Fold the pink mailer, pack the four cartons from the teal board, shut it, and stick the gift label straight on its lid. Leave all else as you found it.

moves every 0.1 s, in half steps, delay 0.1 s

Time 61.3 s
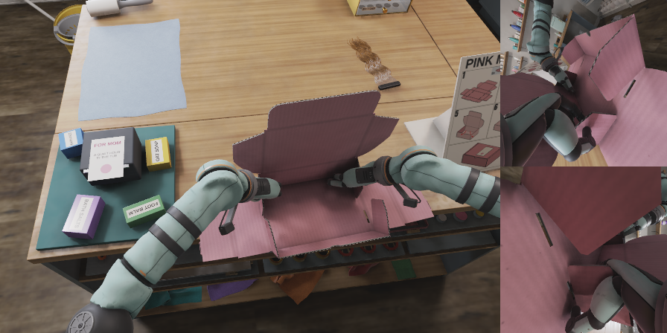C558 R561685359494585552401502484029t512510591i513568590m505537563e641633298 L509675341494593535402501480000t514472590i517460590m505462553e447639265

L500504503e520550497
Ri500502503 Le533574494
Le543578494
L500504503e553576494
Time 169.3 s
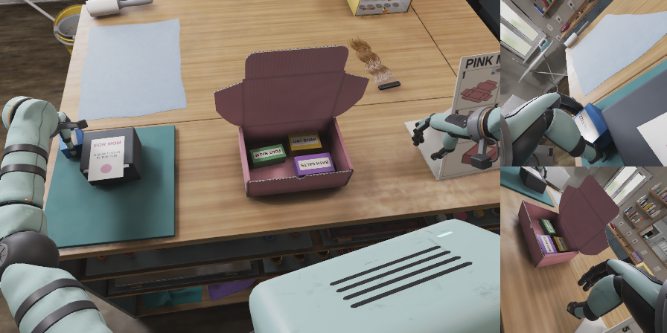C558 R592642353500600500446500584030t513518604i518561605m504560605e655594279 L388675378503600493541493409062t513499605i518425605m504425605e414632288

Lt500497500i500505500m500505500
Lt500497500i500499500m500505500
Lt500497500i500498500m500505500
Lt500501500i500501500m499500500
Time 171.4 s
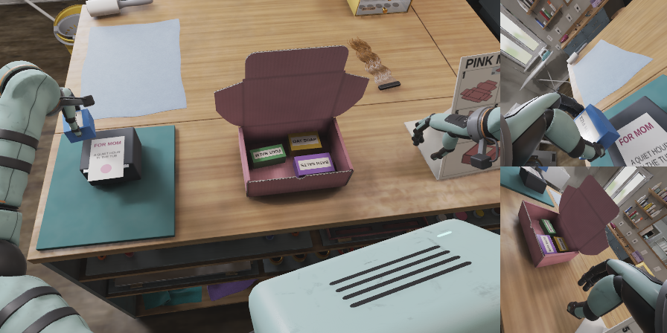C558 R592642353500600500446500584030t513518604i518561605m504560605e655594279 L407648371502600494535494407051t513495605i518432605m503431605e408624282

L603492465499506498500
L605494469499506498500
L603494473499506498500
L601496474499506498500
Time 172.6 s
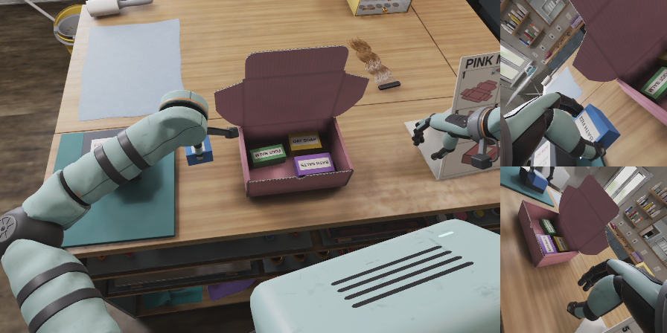C558 R592643353500600500446500584030t513518604i518561605m504560605e655594279 L475650358501600493523493403051t514495605i517432605m503431605e419622294

L603508495499506498500t499486499
L598510502499506498500
L596516509502508499500e578518538
L594522513502508499500e581526533
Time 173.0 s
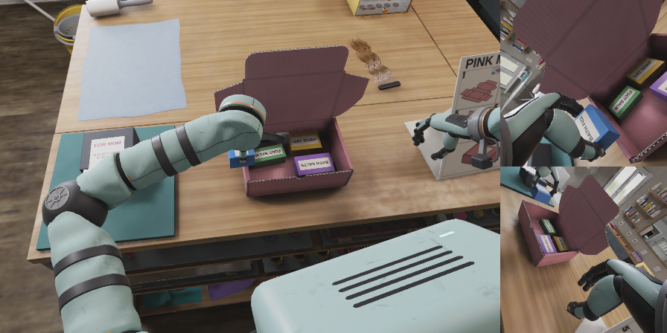C558 R592643353500600500446500584030t513518604i518561605m504560605e655594279 L498653359501600492519492402051t513495604i517432605m503431605e433621305

L590526518502508499500
L568522515502506499500
L529508505
L503498498
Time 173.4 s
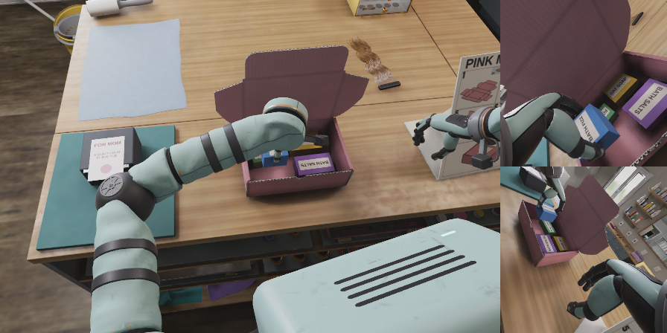C558 R592643353500600500446500584030t513518604i518561605m504560605e655594279 L515658363500600492514492401051t513495604i517432605m503431605e450625311

hold
hold
hold
hold
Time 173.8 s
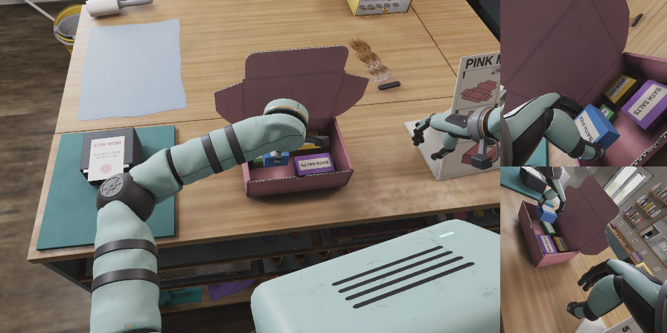C558 R592642353500600500446500584030t513518604i518561605m504560605e655594279 L515658363501600493514493401051t513495604i517432605m503431605e450626311

L497498500
hold
L496496498
hold
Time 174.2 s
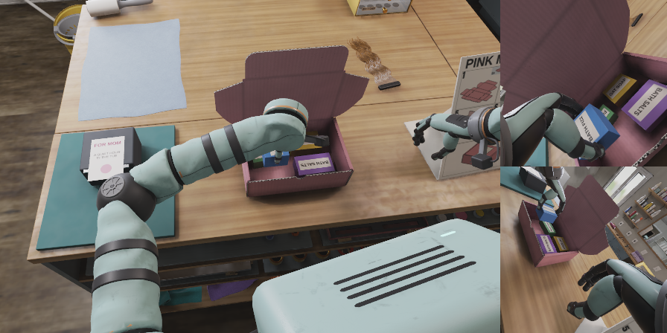C558 R592643353500600500446500584030t513518604i518561605m504560605e655594279 L515658363501600493514493401051t513495604i517432605m503431605e450626311

hold
L499524496
L501552492
L501556492
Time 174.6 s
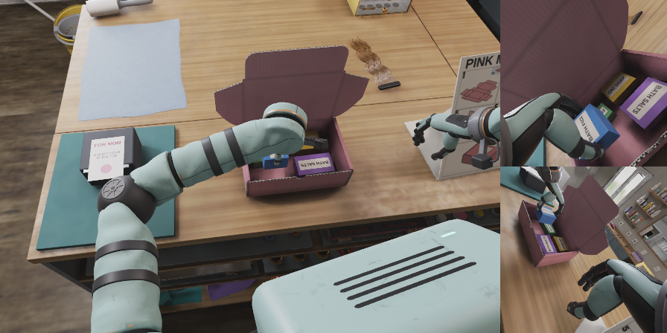C558 R592643353500600500446500584030t513518604i518561605m504560605e655594279 L515662363501600493514493401051t513495604i517432605m503431605e450627311

L499548493
L498540494
L498532494
L499532496
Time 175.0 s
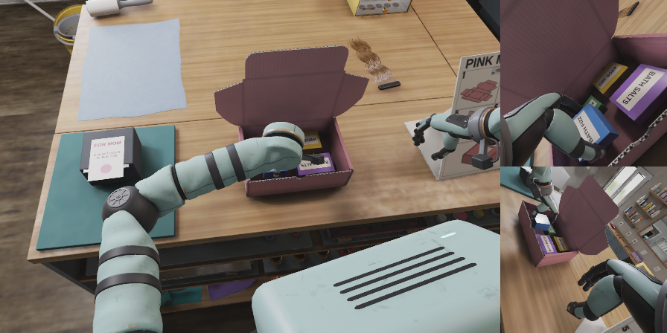C558 R592642353500600500446500584030t513518604i518561605m504560605e655594279 L515672362501600494514494401052t513496604i517432605m503432605e450634310

L498532497
L496524498
hold
hold
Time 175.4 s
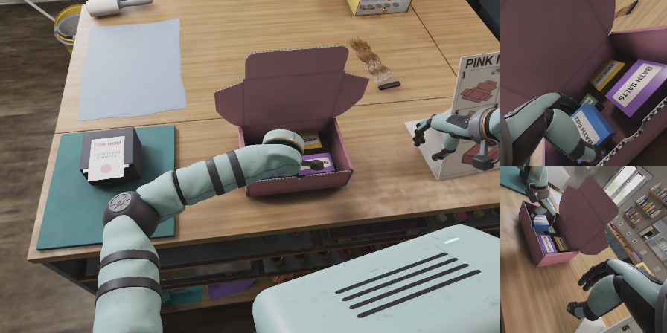C558 R592642352500600500446500584030t513518604i518561605m504560605e655594280 L515675361501600495514495401054t513497604i517431605m503430605e450636309

L497510500
L496502501
L495502504
L497502505
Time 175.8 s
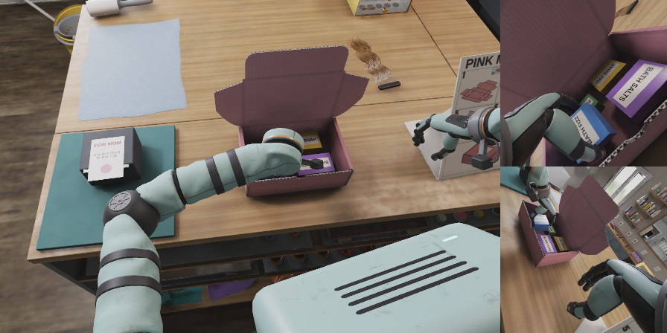C558 R592643353500600500446500584030t513518604i518561605m504560605e655594280 L515674362501600495514494401054t513497604i517431605m503431605e450636309

L496504508
L494504512
L495502517
L495502519
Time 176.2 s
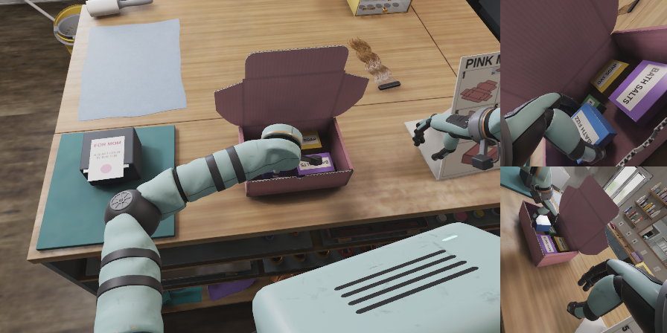C558 R592642353500600500446500584030t513518604i518561605m504560605e655594280 L515674364501600494514494401053t513497604i517432605m504432605e450636309

L496502524
L494502525
hold
L495502504
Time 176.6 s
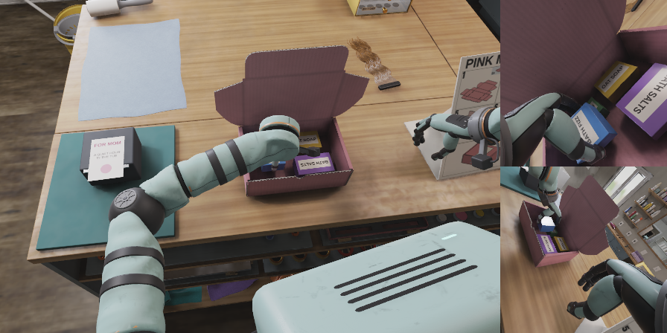C558 R592643353500600500446500584030t513518604i518561605m504560605e655594280 L514674369501600493514493401053t512497604i517432605m504432605e452635310

hold
hold
L498484497493500498500
L498468491488500497500
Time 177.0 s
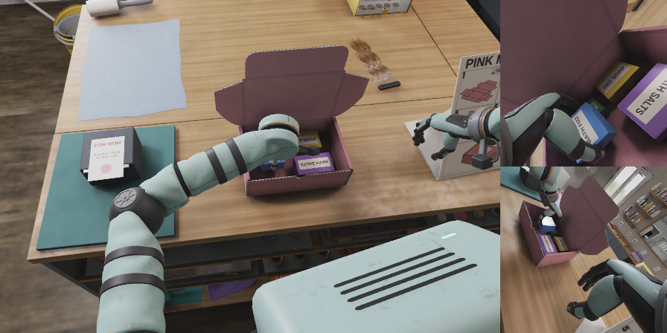C558 R592643353500600500446500584030t513518604i518561605m504560605e655594279 L514674369501600493514493401053t512497604i517432605m504431605e452635310

L498472484486500498500
L502486476487500500500
L503494468489500499500
L501498466489500499500
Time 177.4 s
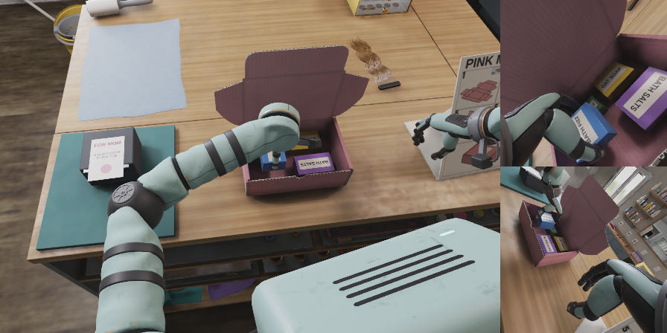C558 R592643353500600500446500584030t513518604i518561605m504560605e655594279 L514670365502599483514483402053t512496604i517431605m503431605e452632311

L501506472492500499500
L501516482494500499500
L500524490
L499526496
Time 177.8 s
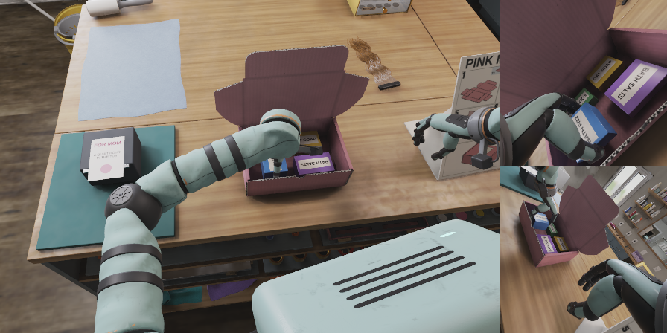C558 R592642353500600500446500584030t513518604i518561605m504560605e655594279 L515673360503597478514478404053t512496604i517431605m503431606e451633310

L498516501
L497506505
L496502511
L495502517
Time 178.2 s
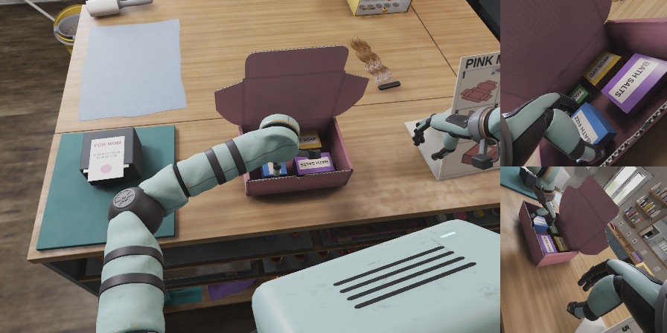C558 R592642353500600500446500584030t513518604i518561605m504560605e655594279 L515677361503597478514478404052t512496604i517431605m503431606e452635310

L497502515
L497502510t502485500i500510499
L497502502
L498504497
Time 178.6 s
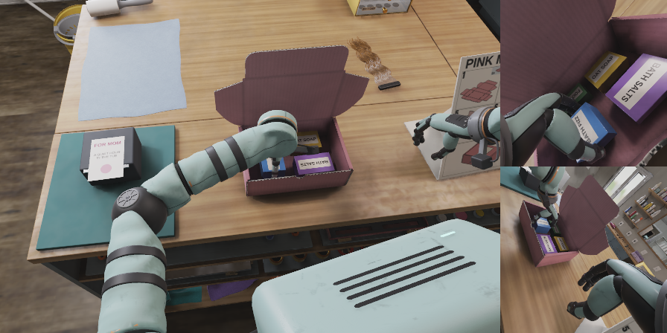C558 R592643353500600500446500584030t513518604i518561605m504560605e655594279 L514678364503597478514478404053t513496604i517431605m503431606e453636310

L499506493
L500506490
L499502493
hold
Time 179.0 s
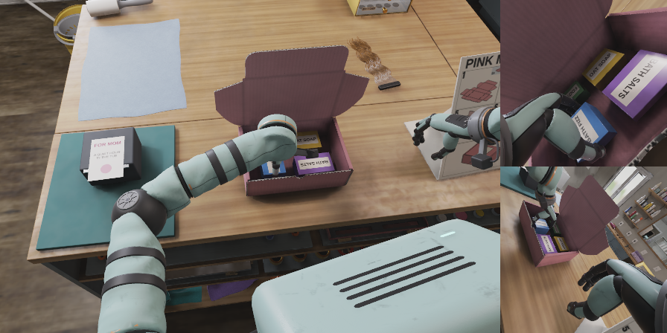C558 R592643353500600500446500584030t513518604i518561605m504560605e655594279 L515680363503597478514478404053t514496604i517431605m503431606e453637310

hold
L500498497t500492500i500505499m500503499
L502500496t500501500i500501500m500501500
Li500499500m500499500
L500492497t500502500i500499500m500498500
L499462496506500501500t500502500i500498500m500497500
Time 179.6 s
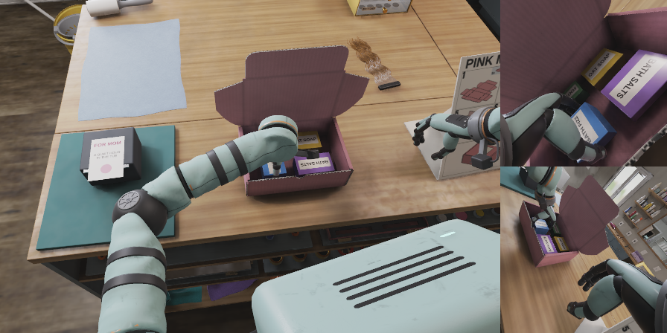C558 R592642353500600500446500584030t513518604i518561605m504560605e655594279 L515680363503597478514478404055t513498604i517430605m503430606e453637310

L498430494511500501500t500503500i500497500m500497500
L493424495513500497500t500504500i500494500m500494500
L488430497513500495500t500501500
L480438500515500493500t500498500
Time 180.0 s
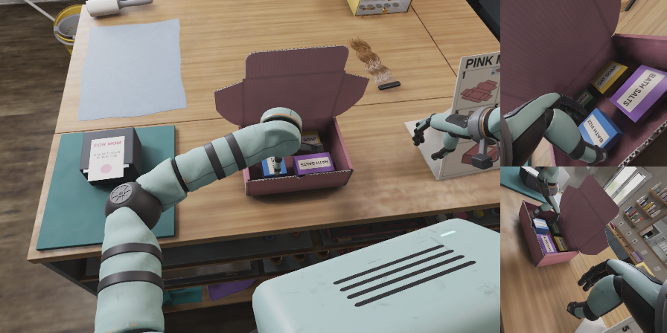C558 R592643353500600500446500584030t513518604i518561605m504560605e655594279 L515669363503599485514484402062t513501604i517427605m503426606e451631311

L477448503514500492500
L483470501
L493488498502500499500
hold
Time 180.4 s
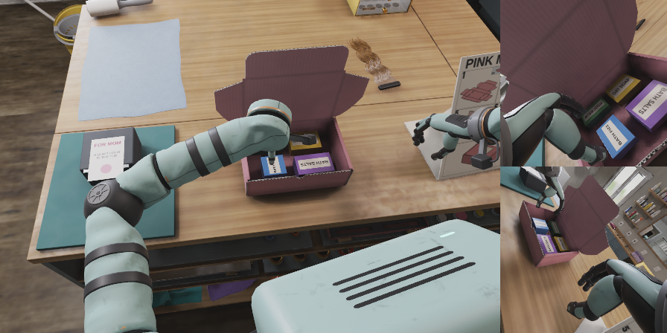C558 R592642353500600500446500584030t513518604i518561605m504560605e655594279 L511659364508599494513493401064t513499604i517423605m503423605e445628309

hold
R468466507500506500500 L488478497499500493500t499495501i500503500m500503500
R435436518500512500500 L475456497499498486500t499489501i500509500m500508500
R420428522500514500500 L469450499499498483500t499486500i500512500m500512500
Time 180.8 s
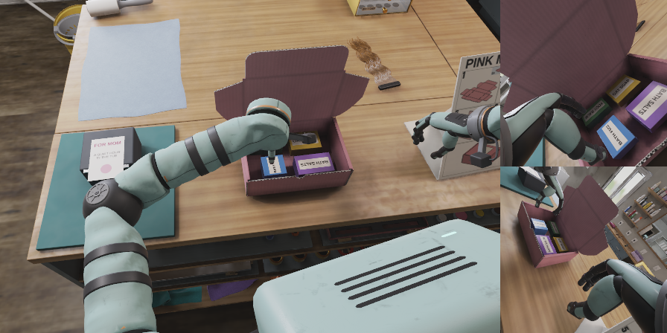C558 R590640354500600500447500585030t513518604i518561605m504560605e654594282 L511657364510599494513493401062t513498604i517424605m503423605e444627309

R422432523500514500500 L470452498499498483500t500489500i500512500m500512500e474496490
R423436525502514499500 L474454500498498484500t500491500i500511500m500512500
R424440526502514499500 L477456500498498484500t500498500i501505500m500506500
R423444528501512502500 L477456500498498484500t500497500i501504500m500505500
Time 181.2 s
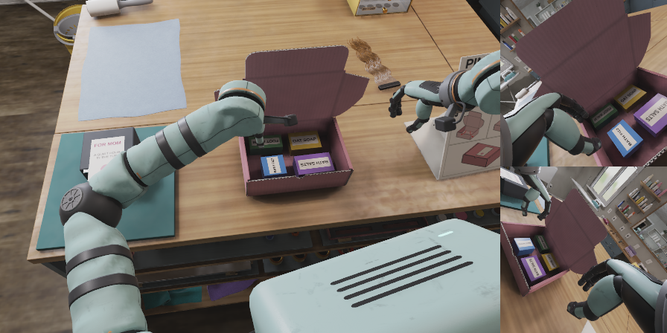C558 R573626359500600500457500590030t513518604i518561605m504560605e644591297 L505646364522597493514490401036t513485605i517437605m503436606e437625306

R423450528501512502500 L478458502498498484500t500496500
R421458529502514499500 L478462502499498483500t500497499i500503499m500502499
R419464530503514500500 L480466503498498481500t500499500i500501500m500501500
R421470532504512502500 L481466508495496481500t500499500
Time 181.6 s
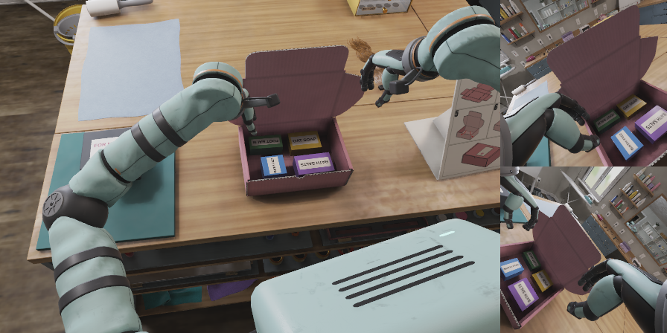C558 R556615366500600499466501594030t513518604i518561605m504560605e629585310 L501638364535594493514487402027t513481605i518441605m503441605e432623304

R423474532506510501500 L481466512494496479500
R423474532506508501500e418480531 L482468519491496479500
R422476530506508501500 L481470525491494479500
R422478530507508502500 L481472530491494479500
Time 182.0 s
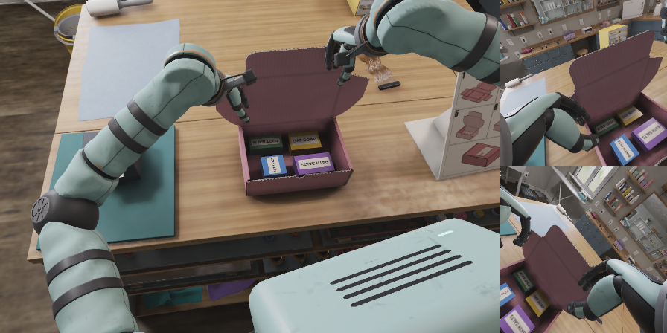C558 R538609373500600501474499596030t513518604i518561605m504560605e611580318 L497631368549587490514480403026t513480605i518442605m503442606e430622303

R422480530507510502500 L481474538491494479500
R423482532507510502500 L482474542493494478500
R422484533507508502500 L482476545493494478500
R422490533508508501500 L484478548491494479500
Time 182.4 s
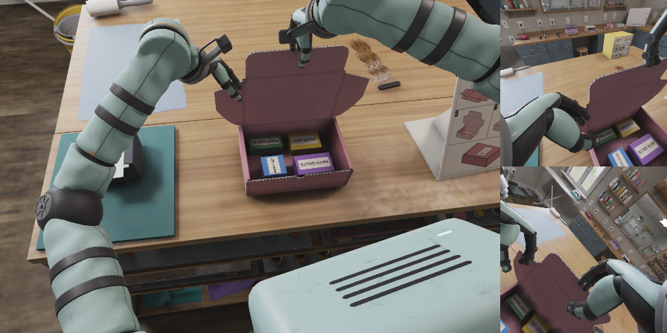C558 R520605380499600504481496598030t513518604i518561605m504560605e591578322 L493625376563576486514471405026t513480605i518442605m503442606e432621304

R428494531508508501500 L486482547492494481500
R455496517 L491488527496496488500
hold
hold
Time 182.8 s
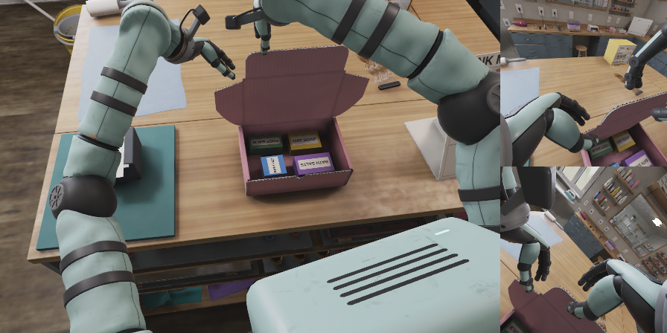C558 R505604386500600508486492599030t513518604i518561605m504560605e572579321 L489622385574566484512464408026t513480605i518442605m503442606e438619307

hold
hold
L502498499
R501500502
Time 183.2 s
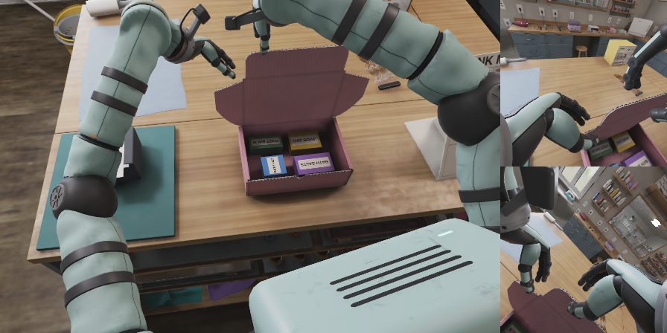C558 R505604386499600509486491599030t513518604i518561605m504560605e572579321 L490621385574566485513464407026t513480605i518442605m503442606e438619307

R502500503
hold
hold
R505510496 L527524499t500498500i500502500m500502500
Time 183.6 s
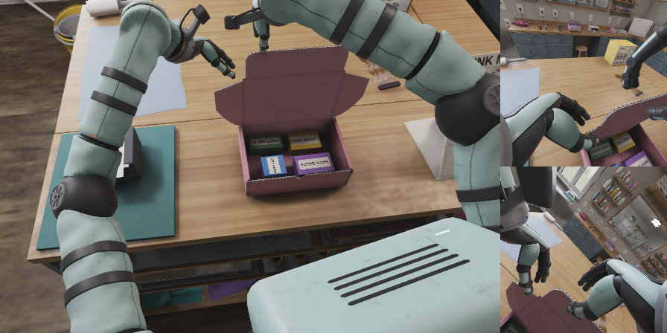C558 R505604387499600509486491599030t513518604i518561605m504560605e572580322 L490622385574566485513464407026t513480605i518442605m503442606e438619307

R505524496 L550552499503498500500t500495500i500505500m500506500
R505528496 L548552500t500495500
R503526498 L534534498t500495500i500505500m500506500
R502522496 L519514498t500495500i500505500m500506500
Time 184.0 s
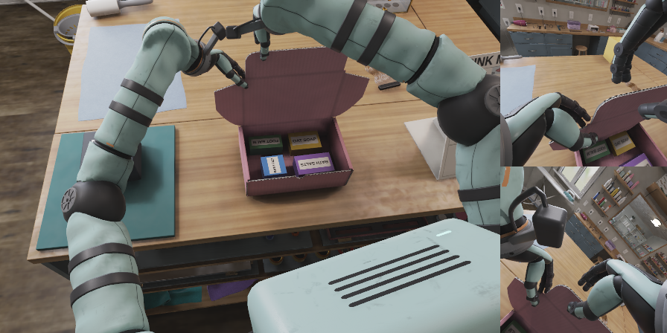C558 R506609387499600509486491599030t513518604i518561605m504560605e574582323 L497630386573566486514465407019t513477605i518445605m503446606e440624308

R502518493 L505502496t500495500i500505500m500506500
R502514493 Lt500495500i500505500m500506500
R503512495 Lt500495500i500505500
R503508495 Lt500495500i500505500m500500499
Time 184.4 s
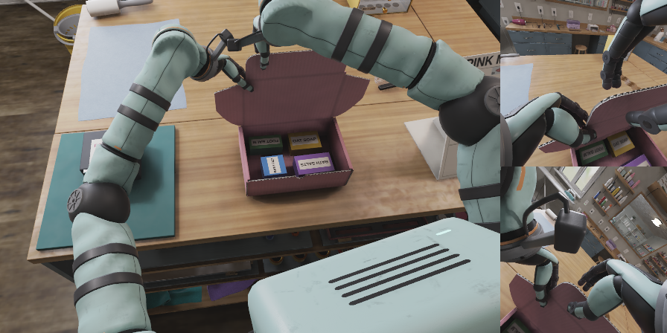C558 R506614386499600509486491599030t513518604i518561605m504560605e575583324 L499633386574566486514466407008t513471605i518451605m503452606e441626308

R502504493 Lt500500499i500506500
R504502482504500502500 Lt500494498i499503499m500504498
R505500471508500501500 Lt501484494i499509496m500509497
R506498462511500501500 Lt503474488i498515491m501512495
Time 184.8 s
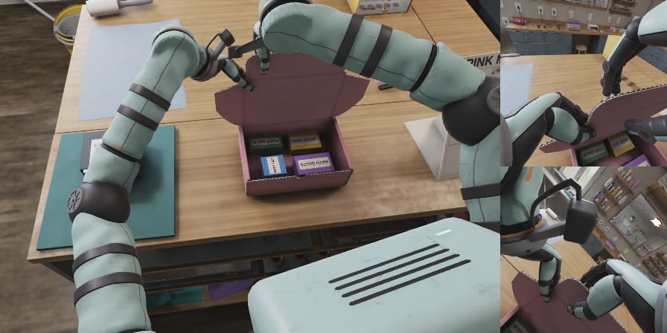C558 R506616385498599510486490598030t513518604i518561605m504560605e578583324 L499633386574566486514466407003t513469604i518456606m503452605e441626308

R507502454512500503500e526484495 L502496496t504472486i499516491m501513494
R507508454517500502500 Li498514492
R504516456521500501500 Li498512493
R504530459521500501500i500496499m500496499 Li499511494
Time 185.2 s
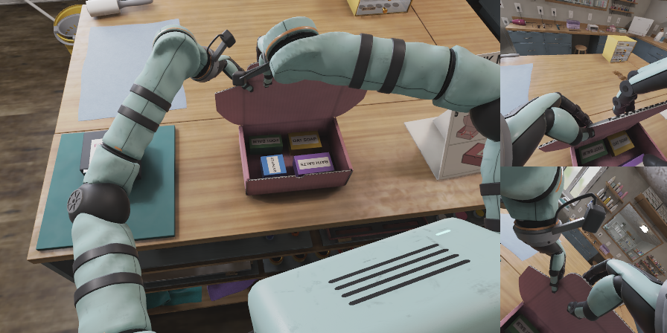C558 R508617377497598521486478597033t513518604i518564606m504564606e585580323 L500633386573566486514466407000t511468604i517460603m504454606e440626308

R506540462522500503500i500494499m500495499 Lt506471485
R505546471520500502500i500493499m500494499
R502544480517500502500
R503530490i500494500m500493499
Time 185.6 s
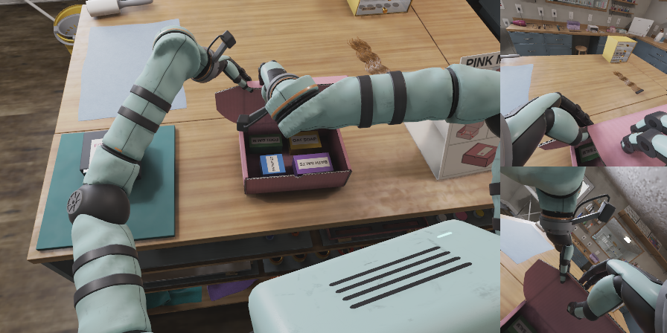C558 R508624370494592538487461591033t513518604i518563605m504564605e588580323 L500633386573567487514466407000t511468604i518460603m504453606e440626308

hold
R500506497499500498500m500492499
Ri499495499
Rm500492499 Lt509472485i498510495m500513493
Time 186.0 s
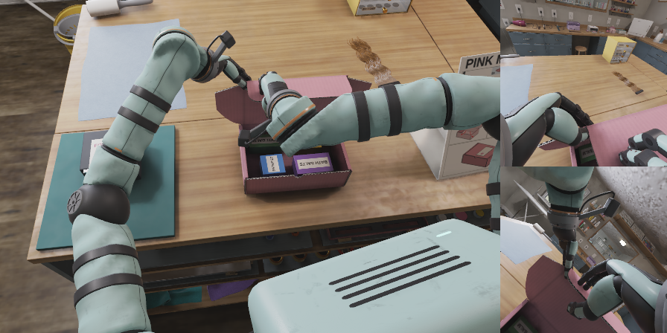C558 R509627369494590543487457589032t513518604i518561606m504563606e588581324 L500633386574566487514467407000t510468604i518460603m504454606e440626308

hold
Rm500492498 Lt507479491i498507496m500509495
Ri500497500m500491498 Lt501494498i496502499m499503499
Lt499501500i497499500m499499500
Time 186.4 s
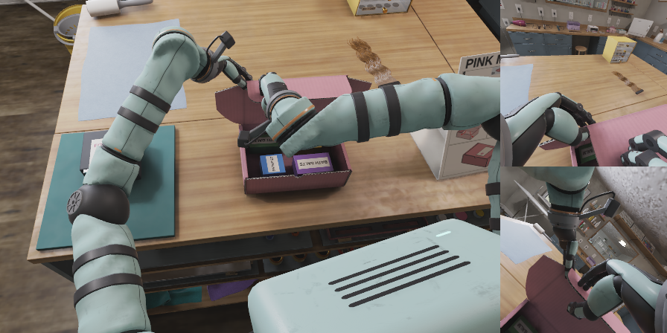C558 R508627369494590543487457589030t513518604i517559605m503562606e588581324 L499633386574566487514466407000t511468604i521461603m505454605e440626308

Ri500498500m500492498 Lt499501500i499499500m500498500
Lt501501500i500498500m500497500
Ri500501500 Lt502501499i500496500m500496500
Ri501502500 Lt503505500i500492501m500493500
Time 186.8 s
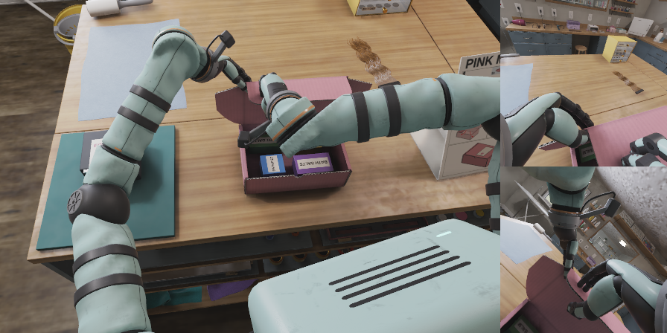C558 R508627369494590543487457589028t513518604i517557605m503559605e588581324 L499633386574566487514466407003t508471604i518459603m505452605e440626308

Ri501503500 Lt505511500i500485502m500489500
Rm501497499 Lt506512500i500485502m499490500
Ri500502500m501499500 Lt507511500i500488501
Rm501502501 Lt508509499
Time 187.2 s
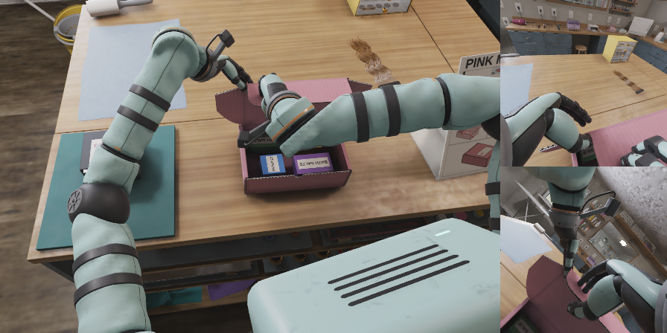C558 R508627369494590542487457589027t513518604i518559605m503555603e588581324 L499633386574566486514466407023t508479604i518446605m504442605e441626308

Rm500503501 Lt508507500
Rm500504502 Lt508506500
Rm500504502 Lt507505501
Rm500504502 L499488496t507504501
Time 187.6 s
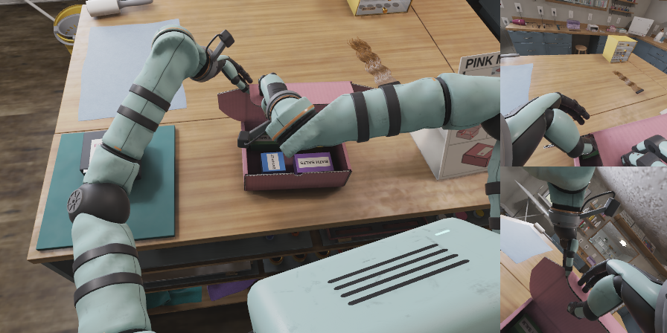C558 R508627369494590542487457589028t513518604i518560605m504557604e588581324 L499633386574566486514466407032t512484603i518440605m504440605e441626308

Rm500504502 L483466495
Rm500503501 L467442493t506502501
Rm500501501 L454432490
L447440491501500502500t498496500
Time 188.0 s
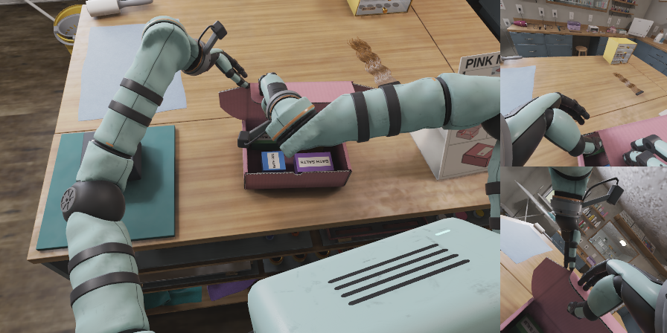C558 R509627369494590543487457589031t513518604i518560605m504562605e588581324 L495627386574566486514466407035t517487604i518440605m504440605e439622308

R500502500500500500500 L454464490511502507500t495495500
R500506500503500500500m500499500 L464490490518504514500
R502512499506500501500 L469502489521504517500e477520487
R502514499506500501500 L472504487524504517500
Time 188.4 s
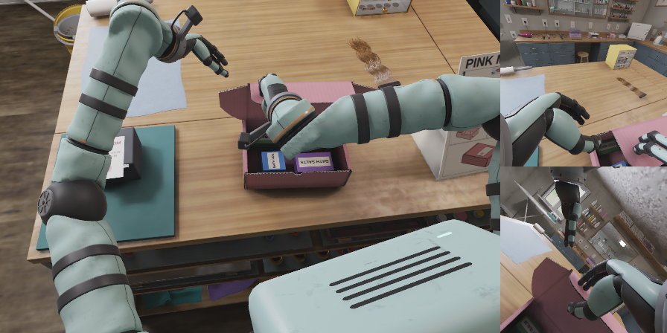C558 R509628368494590544487456589031t513518604i518561605m503562606e588582324 L485619384570571491514473405031t514483604i518440605m504440605e433619305

R500518500504500502500m500498500 L473506485525504519500
R501520502503500500500 L473510485526504520500
R501520504504500499500 L476514486528506519500
R500520510506500501500 L479514486528506519500
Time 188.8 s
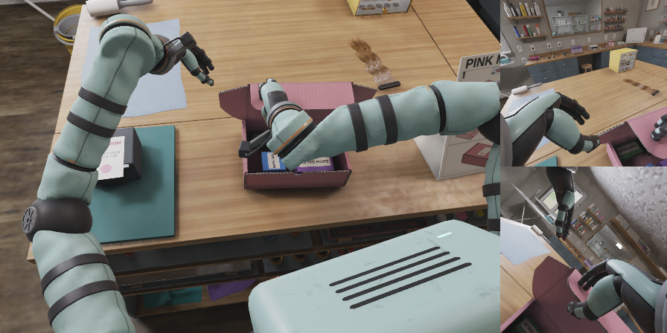C558 R509631368493588548487452587031t513518604i518561605m503562605e587584325 L478621381558581503514494401030t513482604i518440605m504440605e426624300

R498522514506500501500 L483516488528504519500
R500526516506500501500m500499501 L487518493528504519500
R498524514506500501500 L491516495525504519500
R499520506506500501500e492512506 L495516497524504517500
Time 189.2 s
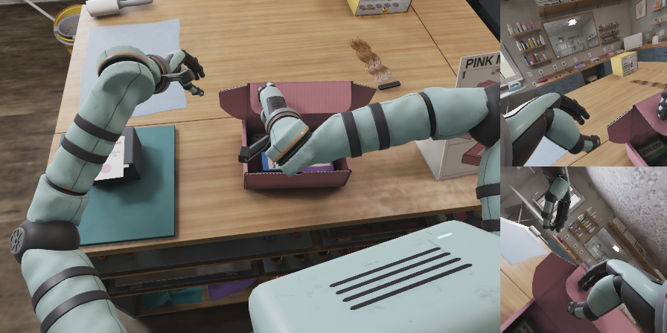C558 R508635371492585552487447584030t513518604i518561605m503561605e586587326 L474625379546587519510517402030t513482604i518440605m504440605e421631295

R505510481 L499516498520506512500
R508498455 L502512499516506508500
R510492444 L502510499515504506500
R512494447 L502512499515504506500
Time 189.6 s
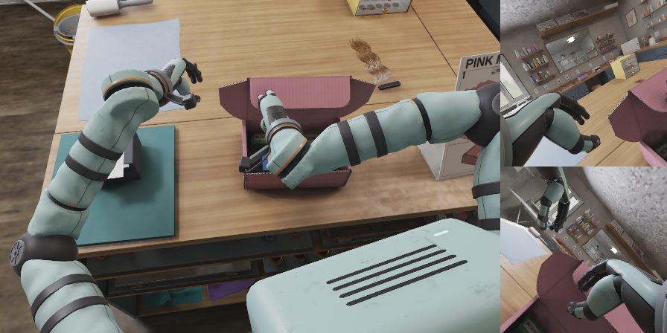C558 R509637367492583554487445582030t513518604i518561605m503560606e586587326 L472629380538587531503532405030t513482604i518440605m504440605e419636292

R521496468501496502500 L502512499515504506500
R534498491503492500500m500501499 L500512500515504506500
R556502504506490501500e566502494 L501514502515504506500
R576504506506488501500 L504514502515504506500
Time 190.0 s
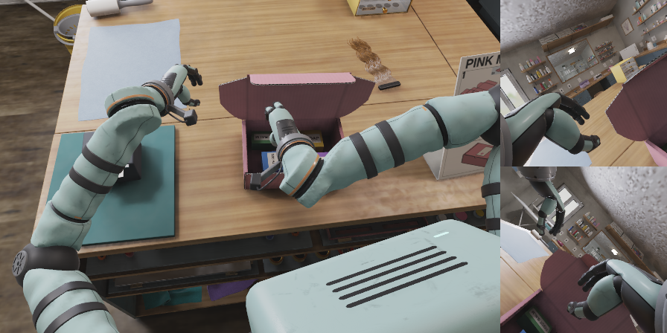C558 R513637360489583555485444581030t513518604i518561605m503560606e591586326 L472632380535585540499543410030t513482604i518440605m504440605e419641289

R593506506506486501500 L504512499515504506500
R606508509507486502500e623516462 L503512498515504506500
R611508512507486502500 L502512499515504506500
R608508512506486501500 L503512500517504505500
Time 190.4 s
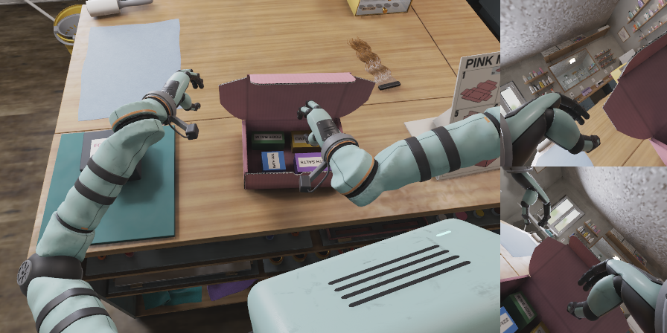C558 R532639363483580558478440577030t513518604i518561605m503561605e614588321 L472636381532582548494552415030t513482604i518440605m504440605e418646286

R603508511506486501500 L501512502515504503500
R597508513507484502500e588518424 L500514500514504505500
R592508520509482505500e573518425 L500514500514504505500
R591508528511480507500 L500514500514504505500
